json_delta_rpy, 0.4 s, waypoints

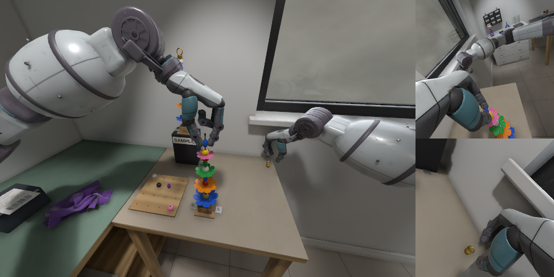R 852 -208 861, 7 -12 -99, 86 50 1, 32, tips 21 32 153, 34 84 154, 9 84 154. L 570 75 1085, -13 -5 -99, -37 93 0, 0, tips 21 -44 153, 24 -72 154, 9 -56 78. Base. Head 10 30. Camera 263 16 1268, 85 15 -50, 17 -99 0

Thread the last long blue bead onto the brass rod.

{"right": {"position": {"x": -0.1, "y": -0.1, "z": -0.1}, "grip": 0.26, "thumb": {"thumb_x": 0.0, "thumb_y": 0.0, "thumb_z": 0.1}, "index": {"index_x": 0.0, "index_y": 0.5, "index_z": 0.1}, "middle": {"middle_x": 0.0, "middle_y": 0.4, "middle_z": 0.0}}, "left": {"position": {"x": 0.5, "y": -0.1, "z": -3.8}, "rotation": {"roll": -0.1, "pitch": 0.0, "yaw": 0.0}, "grip": 0.02, "thumb": {"thumb_x": -0.1, "thumb_y": 2.0, "thumb_z": 0.1}, "index": {"index_x": 0.0, "index_y": -1.0, "index_z": 0.0}, "middle": {"middle_x": 0.0, "middle_y": 0.0, "middle_z": -0.1}}, "base": {"forward": 0.0, "left": -0.1, "turn_left": 0.0}}
